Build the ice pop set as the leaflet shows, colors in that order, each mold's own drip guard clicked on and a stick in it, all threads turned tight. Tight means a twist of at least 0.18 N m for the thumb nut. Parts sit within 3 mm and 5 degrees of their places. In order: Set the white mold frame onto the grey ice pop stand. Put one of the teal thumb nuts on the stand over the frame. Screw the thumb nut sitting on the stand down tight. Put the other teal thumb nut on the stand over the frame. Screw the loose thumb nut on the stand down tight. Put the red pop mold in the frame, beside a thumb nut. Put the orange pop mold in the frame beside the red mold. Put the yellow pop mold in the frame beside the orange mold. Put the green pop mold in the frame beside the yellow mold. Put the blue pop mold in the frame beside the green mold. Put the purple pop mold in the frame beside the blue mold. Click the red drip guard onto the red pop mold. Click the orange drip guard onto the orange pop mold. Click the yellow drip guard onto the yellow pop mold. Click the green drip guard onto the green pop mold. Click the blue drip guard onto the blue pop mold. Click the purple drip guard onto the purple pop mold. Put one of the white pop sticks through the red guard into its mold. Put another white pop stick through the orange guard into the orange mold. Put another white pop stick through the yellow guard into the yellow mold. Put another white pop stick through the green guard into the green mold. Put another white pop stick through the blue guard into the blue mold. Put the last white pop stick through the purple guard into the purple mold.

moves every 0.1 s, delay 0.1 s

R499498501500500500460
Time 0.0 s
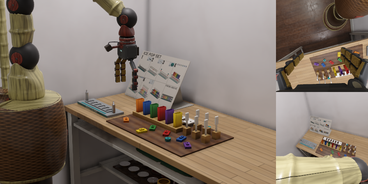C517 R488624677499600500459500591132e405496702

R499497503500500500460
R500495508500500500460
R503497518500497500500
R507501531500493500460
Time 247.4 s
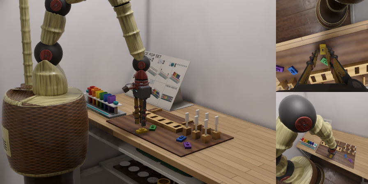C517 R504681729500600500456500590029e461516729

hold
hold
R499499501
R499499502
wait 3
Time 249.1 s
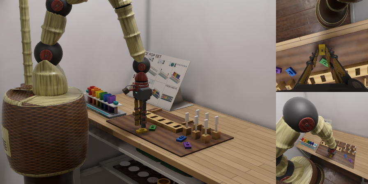C517 R504685731499600500456500590028e464520729

R499506500
R499502500
hold
hold
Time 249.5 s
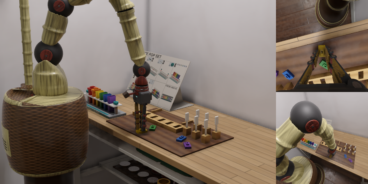C517 R504689731500600500456500590024e466521729

R499499500500500499490
R499499500500500499482
hold
hold
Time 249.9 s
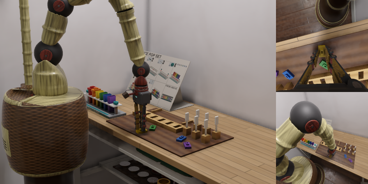C517 R504689731500600500456500590024e466521729

hold
hold
hold
hold
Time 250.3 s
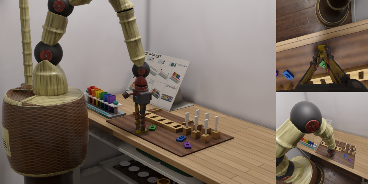C517 R504689731500600500456500590012e466521729

hold
hold
R499497500
R499493500
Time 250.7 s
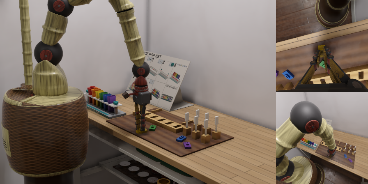C517 R503689731500600500456500590011e466521729

R498486502
R494477507
R490470515500499500500
R483469526500498501500
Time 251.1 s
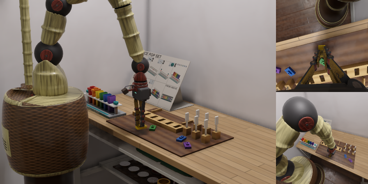C517 R502681733501600500456500590011e459515731

R478472535500498501500
R474477541500498501500
R472481545500497501500
R470484547501497501500
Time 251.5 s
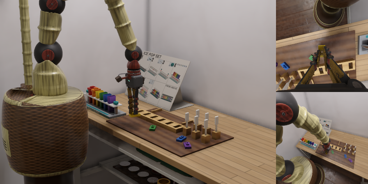C517 R492671749500600499453501588011e447508739

R469486549501497501500
R469487549501497501500e480491522
R469487549501497501500e481491521
R469487549502497501500e480493519
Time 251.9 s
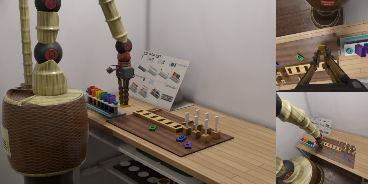C517 R481666769501600498449502586011e437503748

R468487549502497501500
R468486549501497501500
R469486549501497501500
R469486549501497501500
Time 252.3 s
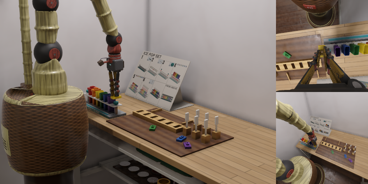C517 R468661789501600497446503584011e427501755

R470486549
R470487548502497502500
R470488547501497502500
R472490544501497501500
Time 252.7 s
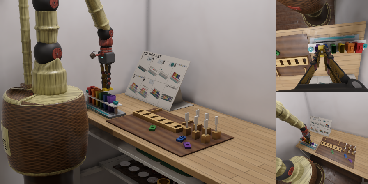C517 R456656809501600498442502582011e421500761

R475492539
R480495531
R485498524
R490502514
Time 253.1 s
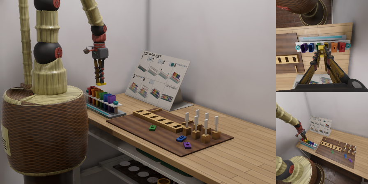C517 R448654822501600498441503581011e418502767

R494503508
hold
R499500500
hold
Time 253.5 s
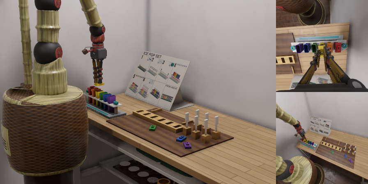C517 R447656825501600498441502581011e418502768

hold
R499498499500499500500
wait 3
R500499499
hold
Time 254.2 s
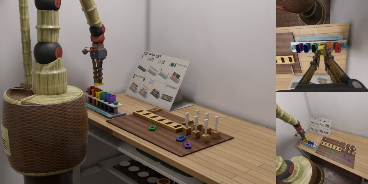C517 R447656825500600498441502580011e418502769

R500499498501500500500
R499500497503500501500
R499502494506500501500
R500504491510500501500
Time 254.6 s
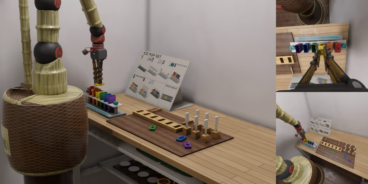C517 R446656824499600502440498580011e418502767

R501506490514501502500
R501508491516501503500
R501509493516500502500
R501508495513500501500
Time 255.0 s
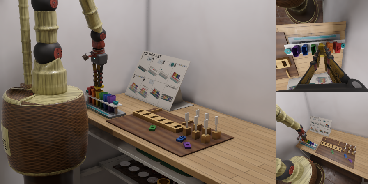C517 R447660821496597522442480579011e419503760

R500506497509500500500e499513488
R500505499e501507498
R500505500502500500500
hold
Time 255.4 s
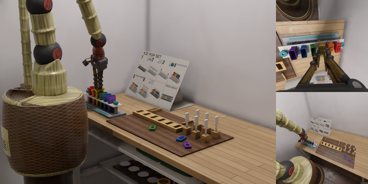C517 R447663821496595530442473577011e418507756

R500500500
R500499500500500500500
R499499502
R499499503497500500500
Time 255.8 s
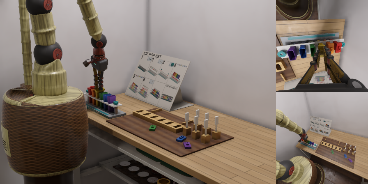C517 R447664822496595530442473577011e419508757

R499499503495500499500
R499500504490500499500
R499500504487500498500
R498502505485500498500
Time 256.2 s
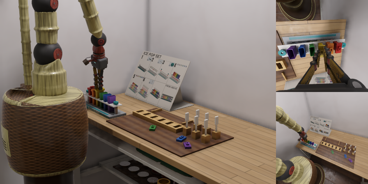C517 R447664824497598518441484579011e422504768

R498503504484500498500
R499501501487500498500
R500500498492500498500
R500500497
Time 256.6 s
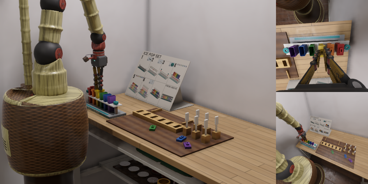C517 R447665825500600500441500581011e423505777

R500499498499500499500
hold
hold
hold
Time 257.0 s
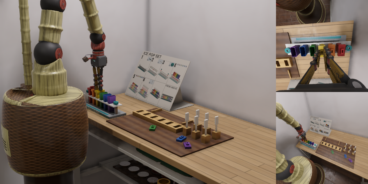C517 R447666825501600499441501581011e423505777

R499502498
R499505497
R499506497
R498508497
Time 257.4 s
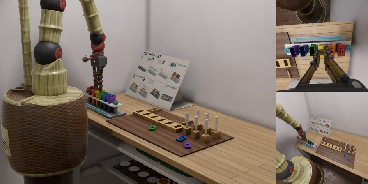C517 R447666825501600500441501581011e423506778

R498509497
R499509496
hold
R499509496
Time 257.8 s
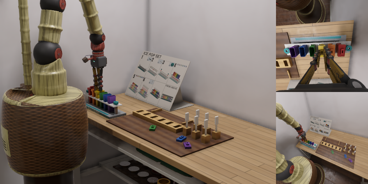C517 R447666825501600500441501581011e423506778

R499507497
R499504497
R499501497
R499499498
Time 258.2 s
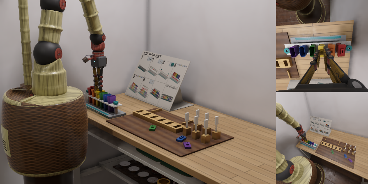C517 R447666825501600499441501581011e423506778

hold
hold
R499499498500500500515
hold
hold
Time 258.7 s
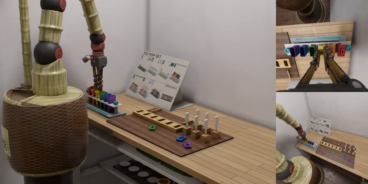C517 R447666825501600499441501581012e423506778

hold
hold
hold
R500499498
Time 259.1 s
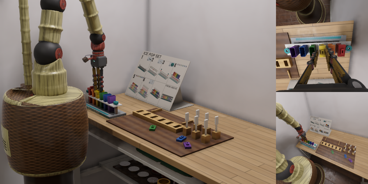C517 R447666825501600499441501581026e423506778

R500494498
R501489497
R507483490500499500500
R515482479500497500500
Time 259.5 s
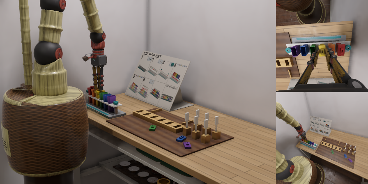C517 R448663823501600499441501580026e422504774

R525487468500494500500
R532495461500491500500
R535501458500489500500
R536505456500488500500
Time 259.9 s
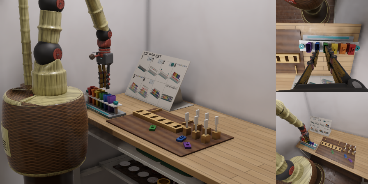C517 R460660809500600500432500573026e426501765

R536507455499487499503
R536507455499487499500
R536507455499488499503
R537508454499488499500
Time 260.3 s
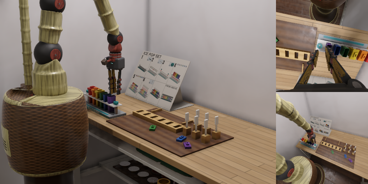C517 R474663792499600501420499560029e435502758

R537508454499488498500
R537508455499488498500
R537508455499487499500
R537508455499487499500
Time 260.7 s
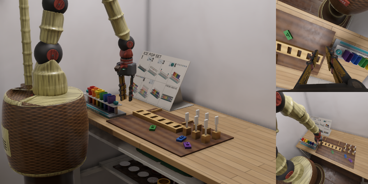C517 R489667774499600501411499545029e445505751

R537508455499488499500
R536508455499488499500
R535509456499488499500
R534511458499489499500
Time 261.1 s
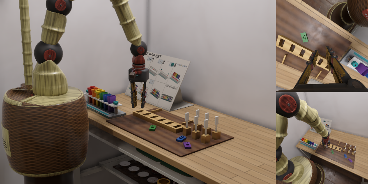C517 R504671756499600501404499529029e456509743

R530513462499490499500
R526515467499492499500
R520515476499495499500
R514515483499497499500
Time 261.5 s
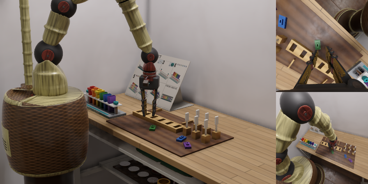C517 R515677743499600502402499519029e465515736

R506513491
R502508496
R500504500
hold
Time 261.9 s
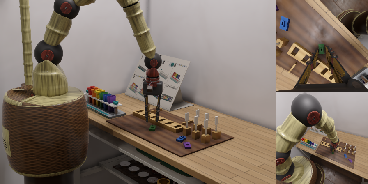C517 R517681740500600501402499517029e469518735

hold
hold
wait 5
R499503500499501500495
R499508500
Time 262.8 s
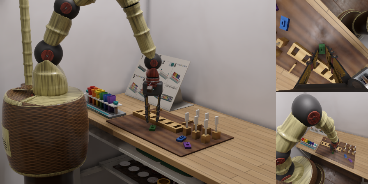C517 R517681740500600501402500517029e469519735

R499513500
R500514500
R500512500500501499500
R499507500
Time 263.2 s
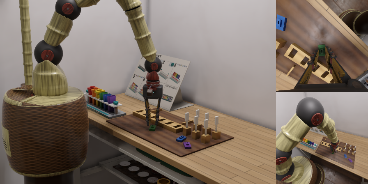C517 R517687740500600500402500518024e473523736

R498503500
hold
hold
R499499500500500500490
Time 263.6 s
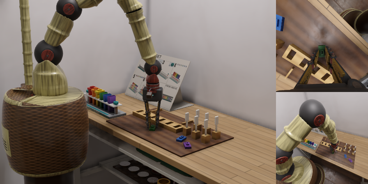C517 R517689740500600500402500519024e473524736

R499499500500500500490
R499499500500500500490
hold
R499499500500500500486
hold
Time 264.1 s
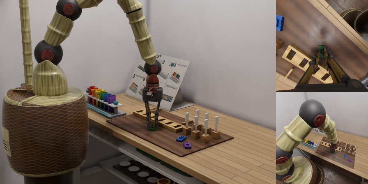C517 R517689741500600500402500519013e474524736

hold
hold
hold
hold
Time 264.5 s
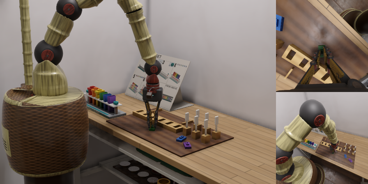C517 R517689741500600500402500519011e474524736

R499497500
R499493501
R497488503
R490484510500501500500
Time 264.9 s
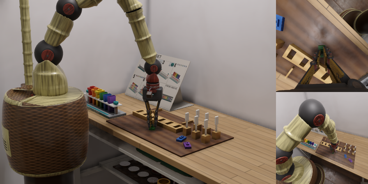C517 R517687741500600500402500519011e472522736

R482481519500504500500
R474479529500507500500
R469479536500510500500
R465480539501512500500
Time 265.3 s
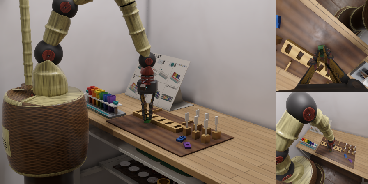C517 R508679751501600499404501528011e463515742

R464481541501513501500
R463481541501513501500
R464481542501513501500
R463481542501513501500
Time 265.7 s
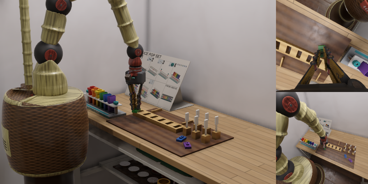C517 R494672768501600499411502545011e450508750

R463481542501513501500
R463481542501514501500
R463481542502514501500
R463481542502513502500
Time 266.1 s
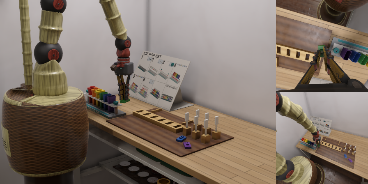C517 R479665786501600498421502561011e437503757

R463481542501513502500
R463482541501513502500
R464482540501513501500
R467485537501512501500
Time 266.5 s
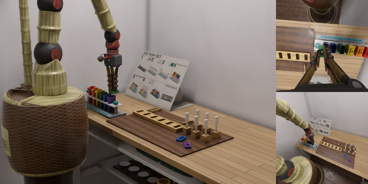C517 R465658803501600498433502574011e426500760

R470488533501510501500e488498512
R476492527501506502500e493499512
R481495521e496501511
R488500513501501501500e499503509
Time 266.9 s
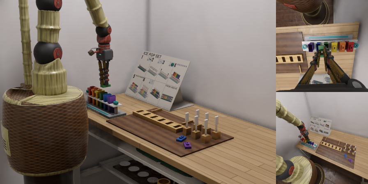C517 R454654814500600498440502580011e421499764

R493502506e501503508
R497501502e503503506
Re503502504
hold
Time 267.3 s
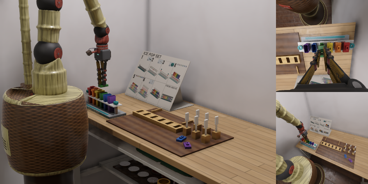C517 R453655817500600499441501581011e421500766

hold
hold
hold
R500499498
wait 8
R499500496503500501500
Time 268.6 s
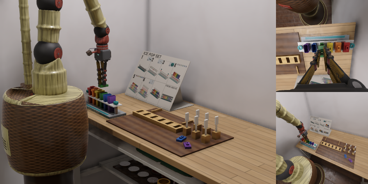C517 R453656816500600499441501581011e421500766

R500502494507500501500
R500505491511500502500
R500506490514500502500
R500507491515500502500
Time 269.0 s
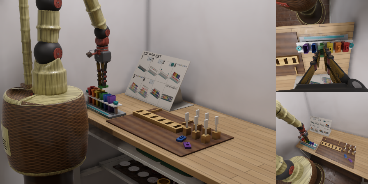C517 R453658814498600509441491580011e422499761

R501508493515500501500
R501508495512500501500
R500506498509500501500
R500505500
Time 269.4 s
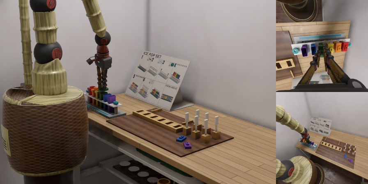C517 R453661812496596528441475577011e421504754

R500504500
R500503500
hold
R499499501
